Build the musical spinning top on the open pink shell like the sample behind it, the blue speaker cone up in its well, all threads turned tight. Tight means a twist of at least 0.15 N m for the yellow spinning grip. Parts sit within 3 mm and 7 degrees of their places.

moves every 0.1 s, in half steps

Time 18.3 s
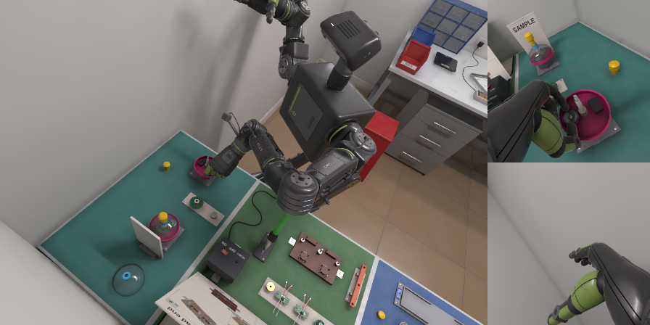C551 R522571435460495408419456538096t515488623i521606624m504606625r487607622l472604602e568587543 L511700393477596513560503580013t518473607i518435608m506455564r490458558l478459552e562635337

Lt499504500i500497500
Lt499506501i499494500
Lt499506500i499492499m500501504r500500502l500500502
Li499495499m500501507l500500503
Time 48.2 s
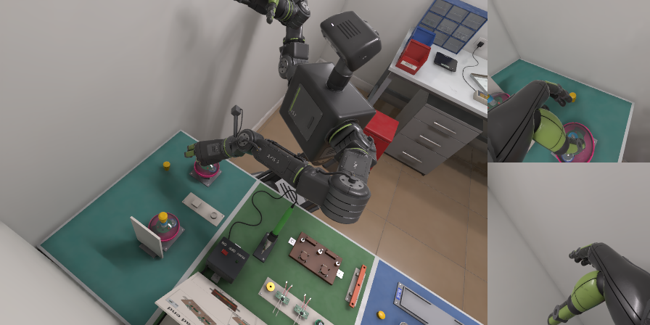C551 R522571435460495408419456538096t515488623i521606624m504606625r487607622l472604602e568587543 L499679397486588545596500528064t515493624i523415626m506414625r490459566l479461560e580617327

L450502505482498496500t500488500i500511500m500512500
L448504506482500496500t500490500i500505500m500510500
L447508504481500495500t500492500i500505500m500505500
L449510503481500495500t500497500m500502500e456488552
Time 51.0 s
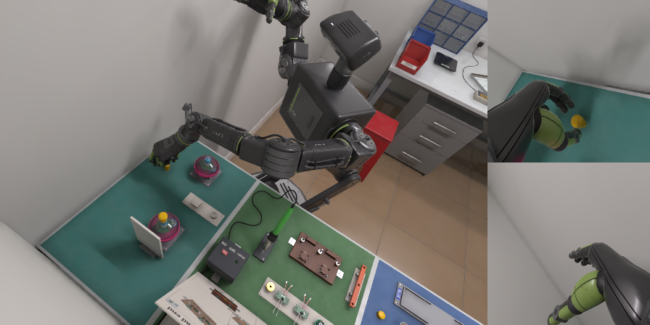C551 R522571435460495408419456538096t515488623i521606624m504606625r487607622l472604602e568586543 L469698398500600500596500529036t515479624i523428625m506428625r490460566l478461560e550627357

L504522503495502498500
L504522503
L503518498
L503512498
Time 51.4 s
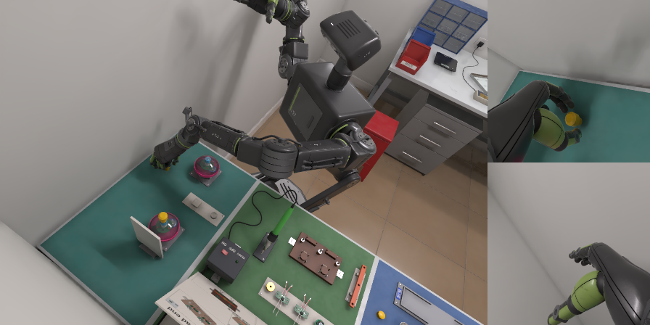C551 R522571435460495408419456538096t515488623i521606624m504606625r487607622l472604602e568586543 L470703398501600497596500528036t515479624i523428625m506428625r490460566l478461560e549630358

L503506498
L502502499
hold
Lt500495500i500505500m500504500
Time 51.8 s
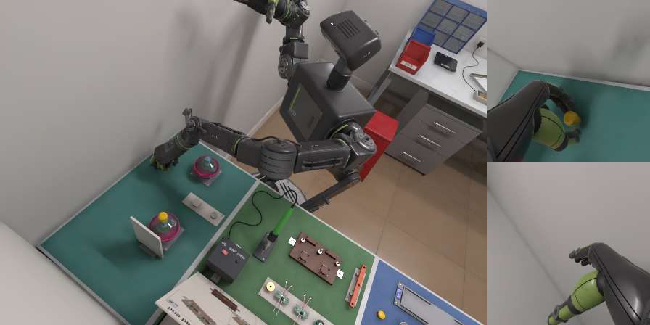C551 R522571435460495408419456538096t515488623i521606624m504606625r487607622l472604602e568586543 L470704398501600497596500528036t515479624i523428625m506428625r490460566l478461560e549630358

hold
Li500505500m500504500
Lt500496500i500505500m500504500
Li500505500m500504500
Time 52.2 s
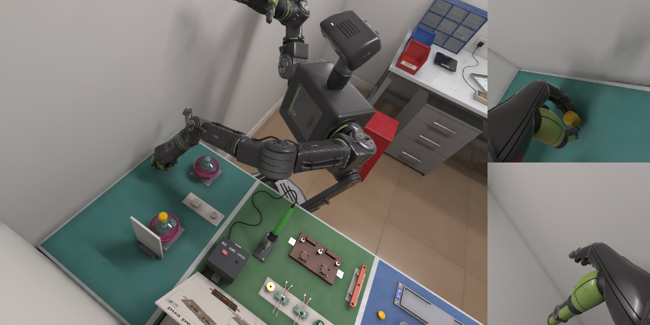C551 R522571435460495408419456538096t515488623i521606624m504606625r487607622l472604602e568586543 L470704398501600497596500528024t515473624i523435625m506433625r490460566l478461560e549630358

Lt500496500i500505500m500504500
Lt500496500i500505500m500504500
Lt500501500i500501500m500504500
Lt500498499i500502499m500501499
Lt501489497i499505498m500503498r500500498l501499498
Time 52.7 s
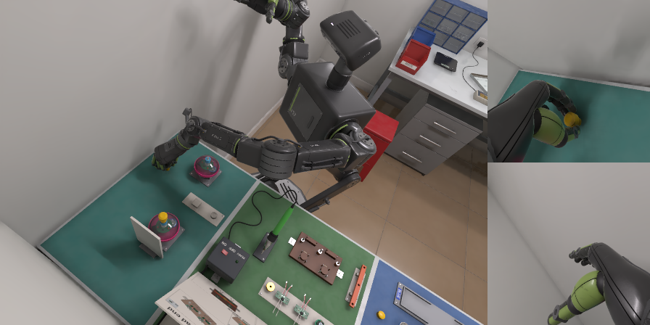C551 R522571435460495408419456538096t515488623i521606624m504606625r487607622l472604602e568586543 L470704398500600497596500528020t515473624i524438625m506437625r490460566l478461560e549630358

Lt501481494i499508497m500505497r500500497l501500497
Lm500506498l501500497
Li499508497m500507497r500500497l501500497
Li498509497r500500497
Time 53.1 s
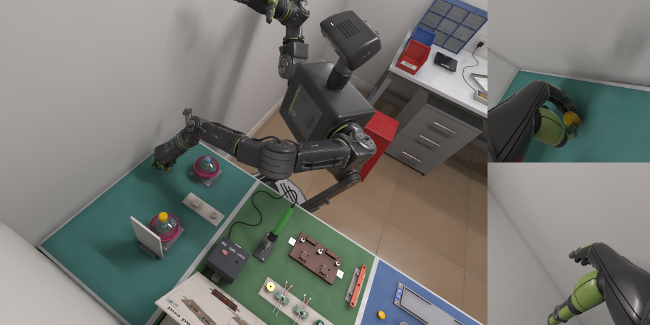C551 R522571435460495408419456538096t515488623i521606624m504606625r487607622l472604602e568586543 L470704398501600497596500528017t515470623i524438625m506437625r490460563l479461557e549630358

Lm500508497r500500497l500500498
Lt502483495r500500497l500500498
Ll500500498
L502494499t502482495i499510497r500499497l500499498
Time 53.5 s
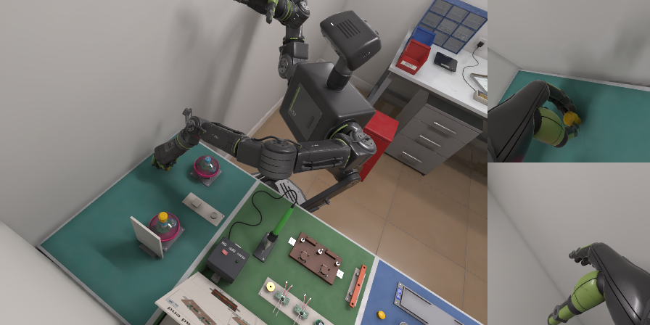C551 R522571435460495408419456538096t515488623i521606624m504606625r487607622l472604602e568586543 L470704398501600497596500528017t515470624i523438625m506437625r490460560l479461554e549630358

L502484499l500499498
L503466498498496501500
L508442498500486500500m499509497r499499498l500499499e507462508
L515422498501476502500e510448510
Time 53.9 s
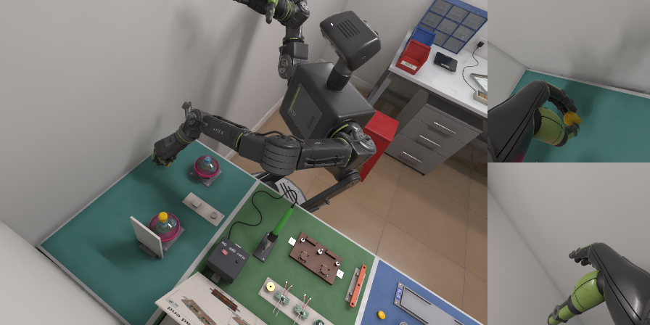C551 R522571435460495408418456538096t515488623i521606624m504606625r487607622l472604602e568586543 L470697398500600497595500533017t515469624i524438625m506437625r490459557l479459552e550626359

L530408500501470502500e517440506
L547408499502466499500r500498499l500499499e522438502
L566418495502464499500e528438496
L582434496502464499500e532442492
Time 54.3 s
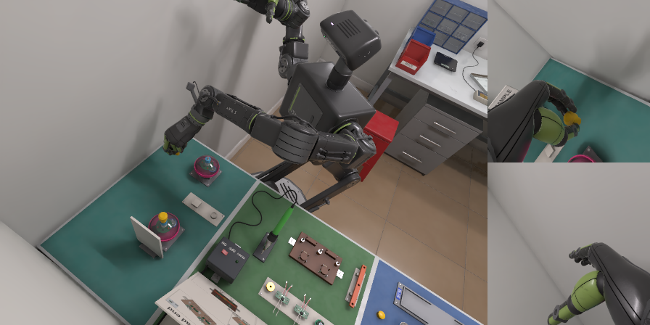C551 R522571435460495408419456538096t515488623i521606624m504606625r487607622l472604602e568586543 L482677398499600498582502558016t516469624i524439625m505437625r490457556l478458551e555613359

L594450496501464497500e534448491
L596466495501466497500e531458490
L592486497502468499500e526468490
L578504496502474499500e517480493
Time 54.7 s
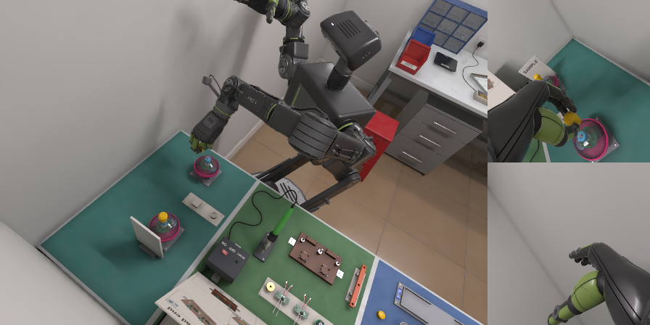C551 R522571435460495408419456538096t515488623i521606624m504606625r487607622l472604602e568586543 L501672398499600499565502576016t516469624i524439625m505437625r490457556l478458551e562603357

L546520497501484497500e503496498
L520524498501490497500
L506516499
hold
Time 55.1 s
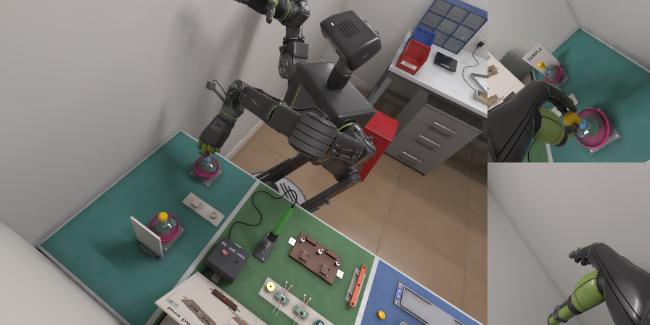C551 R522571435460495408418456538096t515488623i521606624m504606625r487607622l472604602e568586543 L505675397499600499560501580016t516469624i524439625m505437625r490457556l478458551e562603356

hold
hold
L503506498498500497500
L503514498495500496500
L502516499
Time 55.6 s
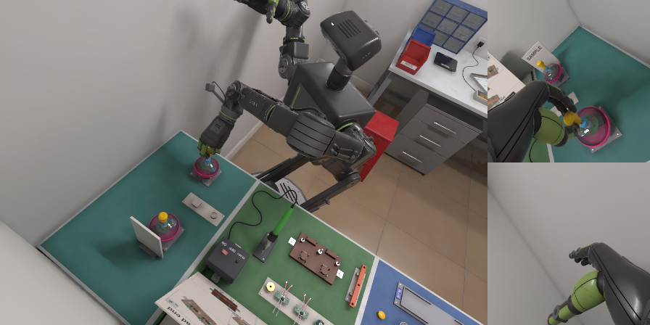C551 R522571435460495408419456538096t515488623i521606624m504606625r487607622l472604602e568586543 L506677397502600497560501580016t516469624i524439625m505437625r490457556l478458551e561604357

L502514499
L502512499
L502510499
hold
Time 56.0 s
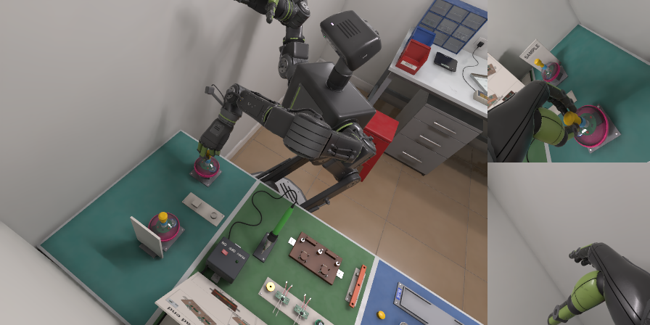C551 R522571435460495408419456538096t515488623i521606624m504606625r487607622l472604602e568586543 L506680397502600497560501580016t516469624i524439625m505437625r490457556l478458551e560605358

hold
hold
L503500498500546500500t501485495i498508498m501507497
L504502500501594502500t501486496e541504425
L506502499503610501500t500488496i498507498m500506497
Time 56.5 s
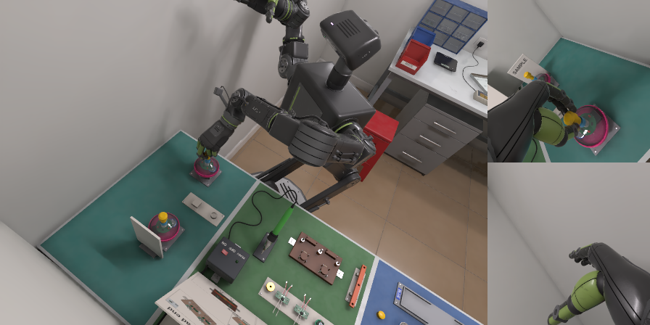C551 R522571435460495408418456538096t515488623i521606624m504606625r487607622l472604602e568586543 L506680397501600497583501555017t516470624i524438625m506437625r490457556l478458551e564606350

L506502499502610499500t500489497m500505498e554528411
L504502500500602500500i498507498
L504502500501592502500e541524443
L503500498503584501500t499487496m500506498
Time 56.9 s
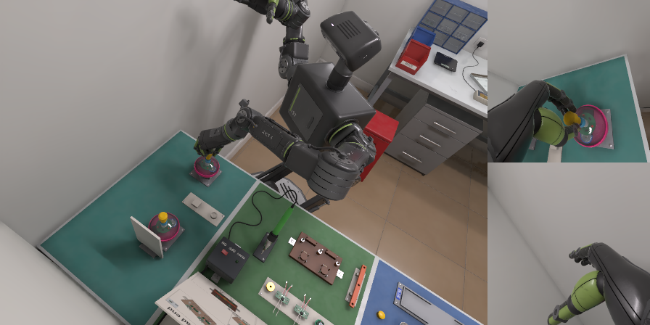C551 R522571435460495408419456538096t515488623i521606624m504606625r487607622l472604602e568587543 L506681398501600496600499491017t516470624i523438625m506437624r490457556l478458551e574611335

L503500498503578501500
L501502497503574501500
L501502497500572500500e493576472
L501502497500576500500e484606475
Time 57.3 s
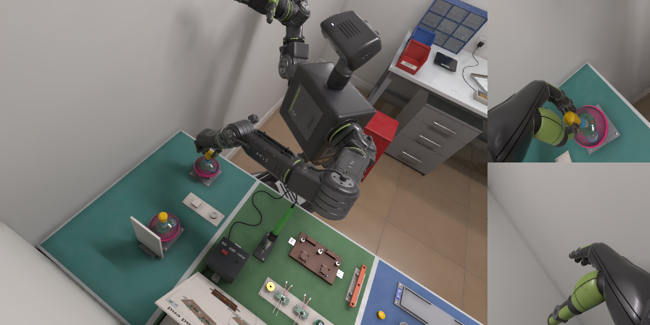C551 R522571435460495408419456538096t515488623i521606624m504606625r487607622l472604602e568586543 L507681398500600496574497433017t516470624i523438625m506437625r490457556l478458551e576622328

L501502497500580500500e471612493
L501502497500590500500e459600516
L501502497499602498500
L501502497501608497500
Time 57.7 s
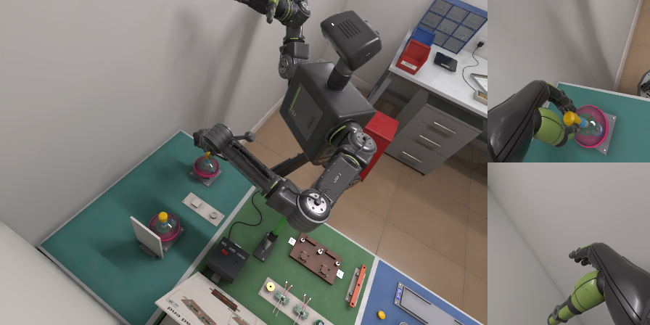C551 R522570435460495408419456538096t515488623i521606624m504606625r487607622l472604602e568586543 L507680398499600497515497401017t516470624i523438625m506437625r490457556l478458551e568642330

L502502499501610497500t500488497
L502500499500582500500t500494499i500504499m500503499
L502498499t500501500i500499500m500499500
L502496499499506498500t500502500i500497500m500497500
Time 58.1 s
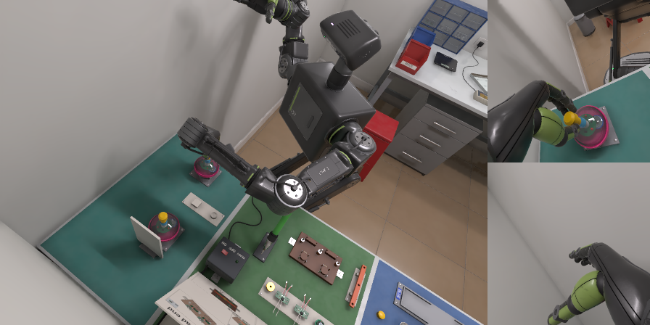C551 R522571435460495408419456538096t515488623i521606624m504606625r487607622l472604602e568586543 L506680398498600499460498408018t516471624i524438625m506437625r490457556l478458551e558644341

L503496498499496498500t500504500i499495500m500495500
L502498499500468500500e517492477
L502498499498426501500t500502500i500496500m500498500r500501501l500500501
L503498498500402500500r500502504l500502504
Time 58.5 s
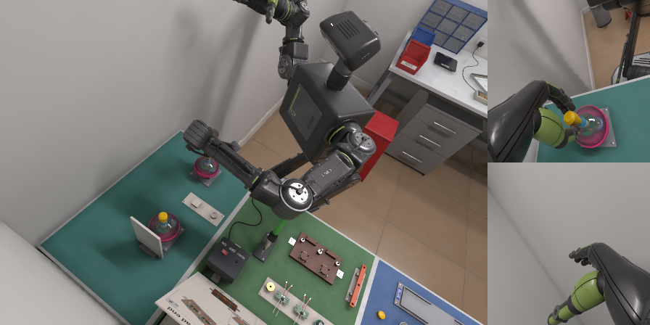C551 R522571435460495408418456538096t515488623i521606624m504606625r487607622l472604602e568587543 L506680398499600498476498403026t516474624i523433626m506432625r490457556l478458551e562643335

L504496500501396502500r500501503l500501503e559476442
L503496501501402502500t499501500r500502506l500501504e552454458
L504496503501410502500m500499500r500501504
L504496503501416502500r500500504l501502504
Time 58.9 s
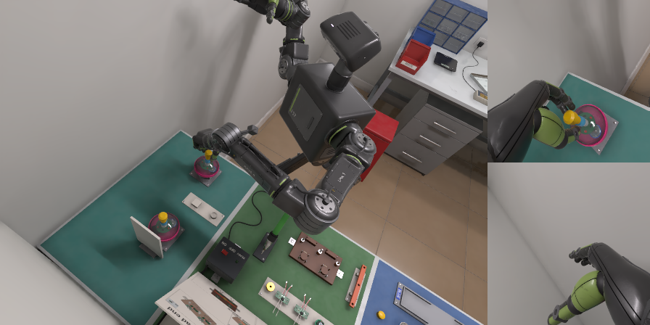C551 R522571435460495408419456538096t515488623i521606624m504606625r487607622l472604602e568587543 L507681397500600496555497417028t515475624i523431626m506432625r490459562l478460555e573636326

L501498502503418501500r500500502
L500498500502420499500r500500502l501501503e503448510
L501498502500418500500r500500502
L501498502500414500500r500500502e477454533
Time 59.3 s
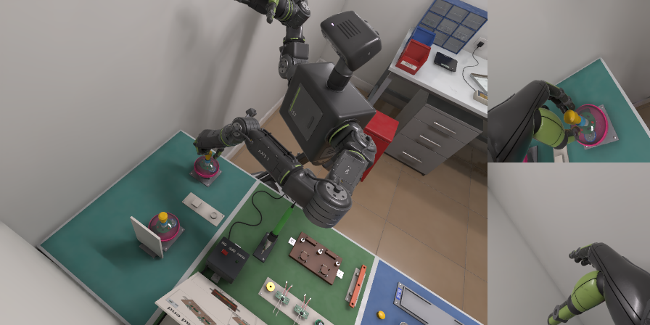C551 R522570435460495408419456538096t515488623i521606624m504606625r487607622l472604602e568586543 L506680397500600496594498465029t515475624i523431626m506431625r490459565l479461559e575625328

L499500503500410500500
L498498501500402500500e451464564
L498498501500396500500
L497498499497392499500
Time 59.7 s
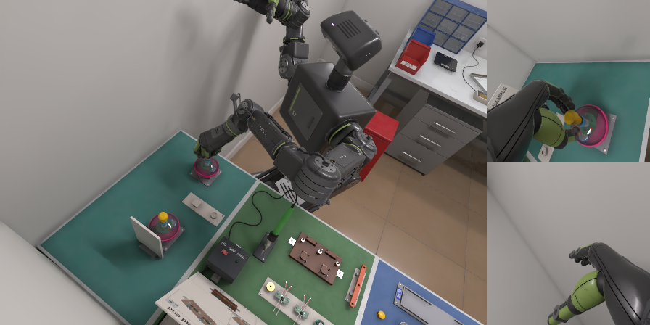C551 R522571435460495408419456538096t515488623i521606624m504606625r487607622l472604602e568586543 L506680397500600497594501535029t515475624i523431626m506431625r490459566l479461559e565618339

L500498500497396499500t500498500i500502500m500502500e445484587
L501498502499430498500t501495499i500503499
L503498501499470498500t500497500i500504500m500503500
L503500498500490500500t500496500i500505500m500504500
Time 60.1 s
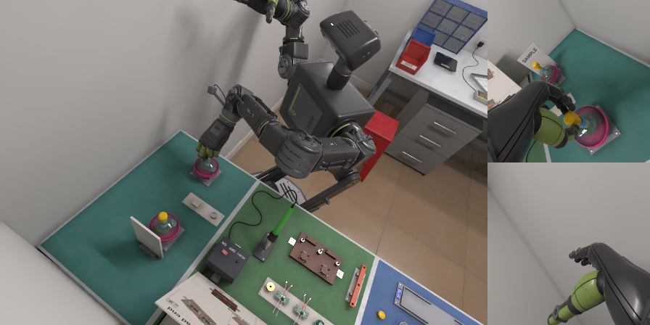C551 R522571435460495408419456538096t515488623i521606624m504606625r487607622l472604602e568586543 L506680398501600497564502577023t515472624i523434625m506433625r490459566l479461559e557616351

L503500496500496500500m500504500
Lt500496499i500502499m500501499
L502500499500506500500t501485495i499506497m500505497r500500498l500499498
L502500499502544499500t502474491i498511496m500510496r500500497l501500497
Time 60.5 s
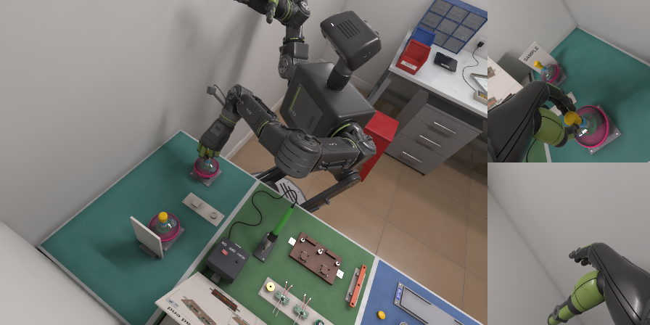C551 R522571435460495408419456538096t515488623i521606624m504606625r487607622l472604602e568586543 L506680398501600497563502578020t515471624i523436625m506435625r490459566l479461559e557616351

L502500499502584499500t503473489i498514495m499512495l501500497e540508432
L505502497500604500500t503472488i498515495m499513495r500500497l501499498
L505502497500610500500t503471487i498516494m499513494r500500497l501500498e559524417
L503502498502604499500t502472488i498516495l500500498
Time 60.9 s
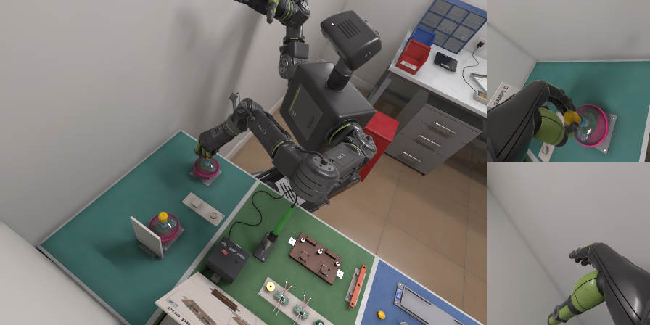C551 R522571435460495408419456538096t515488623i521606624m504606625r487607622l472604602e568586543 L506680397501600496599500517016t516468623i523436625m505437624r490459562l479460556e568619336

L502502499502596499500t502473489m500512495r500500497l500500498e548520446
L502502499503590501500t501475489i498515495l500500498
L502502499503584501500t501477490i498514495m501510496r500499497l500499498
L503502501502578499500t500480492i499512496m501509497l500499498
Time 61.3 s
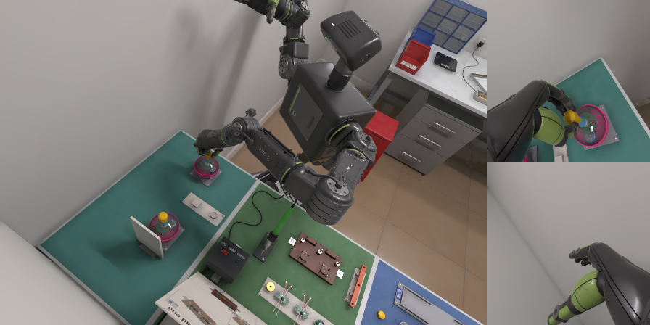C551 R522571435460495408419456538096t515488623i521606624m504606625r487607622l472604602e568586543 L506681397500600496587498451016t516468623i523436625m506437624r490459559l479460553e575625327

L502502499500580500500t500481493m500508497r500499498e492558490
L502502499500582500500i499511497l500499499e480586497
L502502499501586497500i498510497r499499499e465592515
L502502499501594497500t500481493
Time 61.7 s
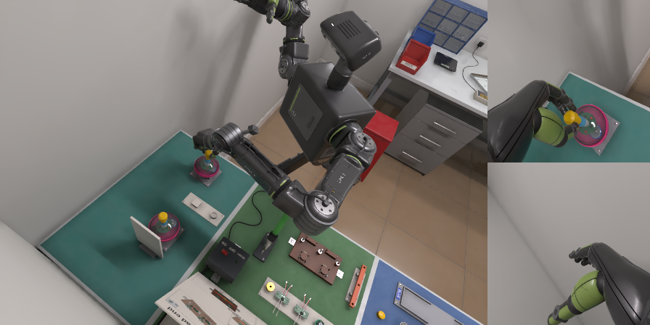C551 R522571435460495408419456538096t515488623i521606624m504606625r487607622l472604602e568587543 L506681398499600496543497410016t516468623i524437625m506436624r490458557l478459551e572640327

L502502499501602497500r499499499
L502502499501606497500t501479492i498512496m500509496r500499499
L503502501501602497500t501478492m500510496
L503502501501566497500i498513496
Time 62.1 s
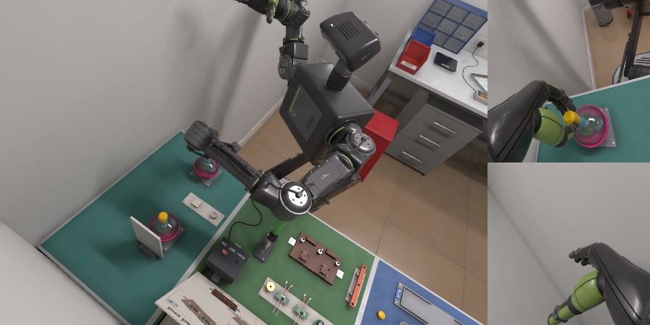C551 R522571435460495408419456538096t515488623i521606624m504606625r487607622l472604602e568587543 L506680398499600499469498405016t515468623i523437625m506436624r490457556l478459551e559646339

L503500501499524498500t501477491
hold
hold
Lt501483494i499509497m500507497
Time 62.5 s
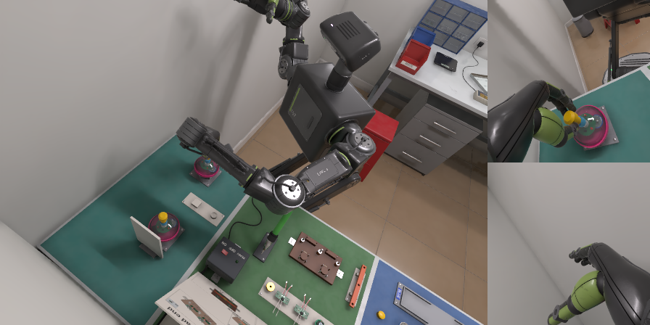C551 R522571435460495408419456538096t515488623i521606624m504606625r487607622l472604602e568587543 L506680398499600499459498409016t515468623i523437625m506437624r490457556l478459551e557646342

L503498501500498500500t500494498i500503499m500503499
L503496501500496500500t500501500i500499500m500499500
L503496498500488500500t500503500i500497500m500497500e509494488
L503498498500452500500i500497500m500497500
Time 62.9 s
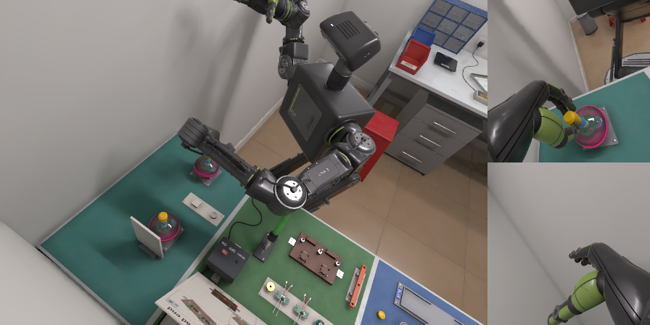C551 R522571435460495408419456538096t515488623i521606624m504606625r487607622l472604602e568587543 L506680398499600498467498406022t515471623i524435625m506434624r490457556l478459551e558646341

L503498501500414500500
L504498500500398500500m499500500e563484433
L504496500501398502500t500502500i500499500m500500501r500501502l500502502
L504494503501404502500t500502501m501499501r500503503l500501504e550456459
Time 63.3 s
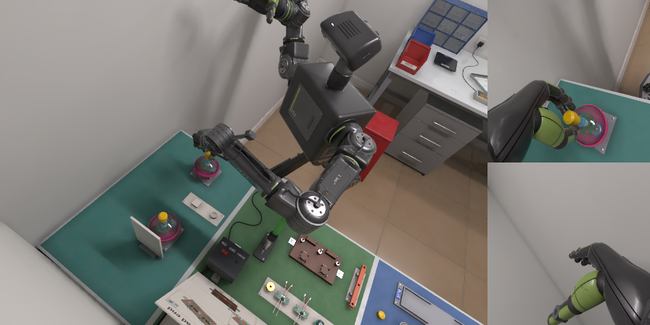C551 R522571435460495408419456538096t515488623i521606624m504606625r487607622l472604602e568586543 L507681398500600497540497408024t515473623i524433625m505433625r490458557l478460552e570642328

L502496503503410501500i500499500r500503503
L502496503501414502500r500501503
L502498503500416500500t500501500r500500502l501500502e508450502
L501498502502418499500i500499500m500499500r500500502
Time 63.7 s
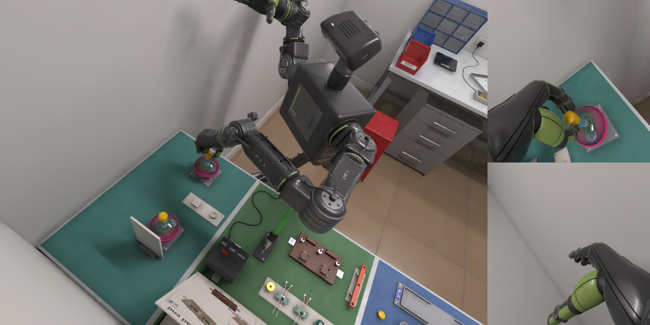C551 R522571435460495408419456538096t515488623i521606624m504606625r487607622l472604602e568586543 L506681398500600496587498451027t515474624i524432625m506432625r490460561l478460556e575632326

L501498502500414500500r500500502l500500502e482456526
L500498500500408500500r500500502
L498498501500402500500r500500502
L498498501500398500500r500500502l501500501e445468567
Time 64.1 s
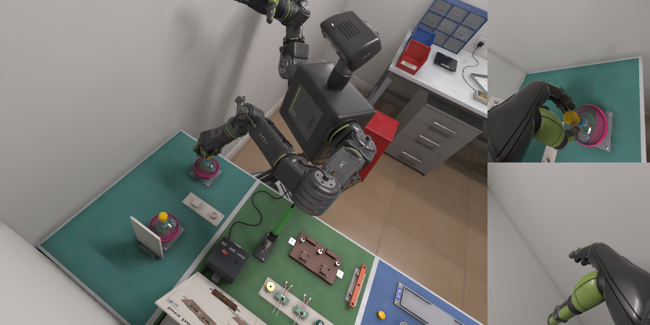C551 R522571435460495408419456538096t515488623i521606624m504606625r487607622l472604602e568587543 L506680398501600498598500518028t515475624i524431625m506431625r490460563l478460557e569625333

L498498501498394501500r500500502
L498498501497392499500r500500502
L501500502499416498500t500498500m500501500l500501502e455492571
L503498501499456498500t501490498i499504500m500505499r500499499l500501500
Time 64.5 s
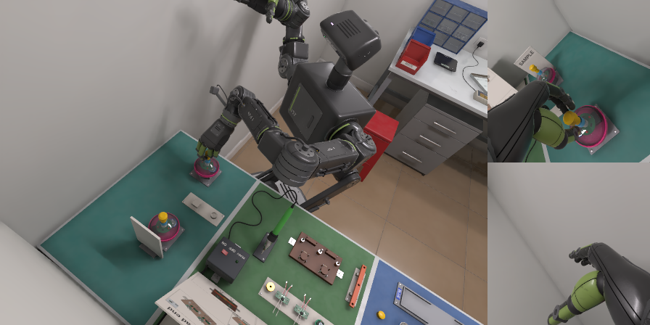C551 R522571435460495408419456538096t515488623i521606624m504606625r487607622l472604602e568586543 L506680398500600497566502575027t515474624i524431625m506432625r490460565l479460559e557621348

L503498496499484498500t500496500i500504500m500505500r500500501l500501501
L503500496499494498500t500498500r500500501
Lt500503501m499500500
L503500501500502500500t501488497i499504499m500505498r500500499l500500499
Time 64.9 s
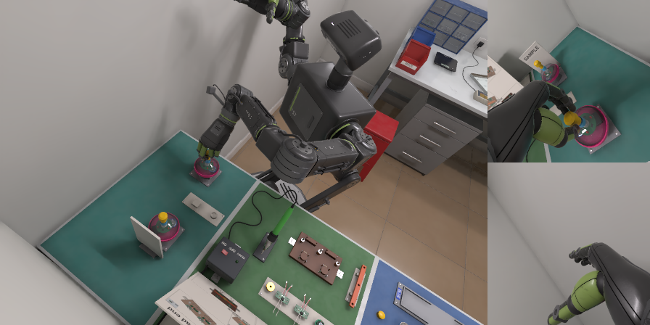C551 R522571435460495408419456538096t515488623i521606624m504606625r487607622l472604602e568586543 L506680398501600497562502578021t515471624i524435625m506434625r490460566l479461559e556620351

L503500501500528500500t502475491i498510497m499511495r500500497l501500497
L502500499502570499500t503468486i498515495m499516493
L503500498502598499500t503471488r500500497l501499497e552510421
L505502497503608501500t502471487i498517494m500517493r500500497
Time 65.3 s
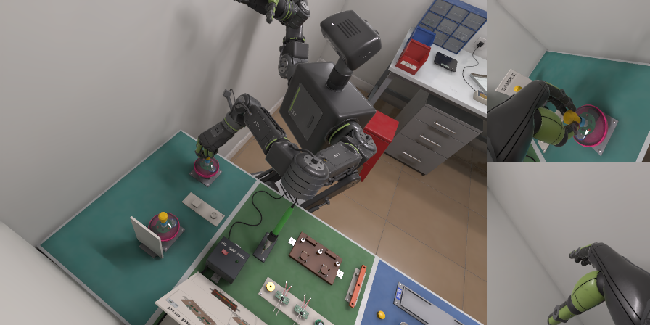C551 R522571435460495408419456538096t515488623i521606624m504606625r487607622l472604602e568586543 L506680398501600497590501544016t517467623i524436625m505436624r490460563l479461556e562622341

L505502497501608502500t502472488l500500498
L502502499500602500500t501474489i498514495m501515494r500500497l500500498e552524441
L503502501502594499500t500477491i498513496m500513495l500500498e543514458
L503502501503588501500t499479492i498511496m500512495r500499497l500499498
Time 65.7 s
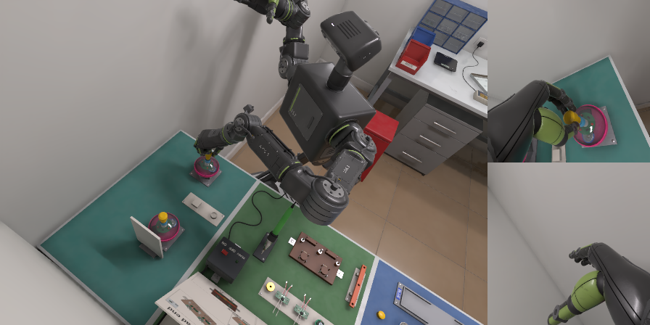C551 R522571435460495408419456538096t515488623i521606624m504606625r487607622l472604602e568587543 L506681398500600496593498463016t517467623i524437625m506436625r490460559l479460553e573626328

L502502499503584501500t499481493i498510497m500510496l500499498
L501502497502582499500t499483494i499509497
L499502498500580500500t499484494r500499499l500499499e486566499
L500502500500582500500i499508498m500509497l500499499e472584511
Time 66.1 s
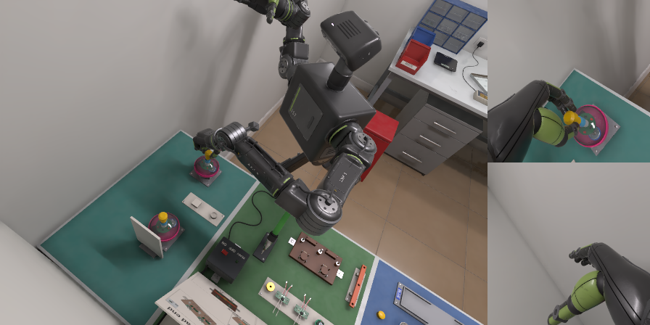C551 R522571435460495408419456538096t515488623i521606624m504606625r487607622l472604602e568586543 L506681398499600496560497420016t516468623i524437625m506436625r490459557l478459552e574636326

L502502499501588497500r499499499
L502502499501598497500t499479493i498510497m500511496r499499499
L500502500502604499500
L500502500500608500500t499482494i498509497m500510496
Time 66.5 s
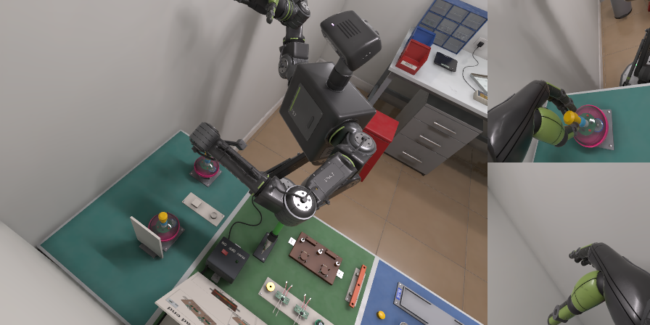C551 R522571435460495408419456538096t515488623i521606624m504606625r487607622l472604602e568586543 L506681398499600498492498400016t516468623i524437625m506436625r490458556l478458551e563646334

L501500502499576498500t500492498i499504499m500505499e453494556
L503498501t500501500i500499500m500499500
L503498501499504498500t500502500i500497500m500497500
L502498499500496500500t500503500i500496500m500496500
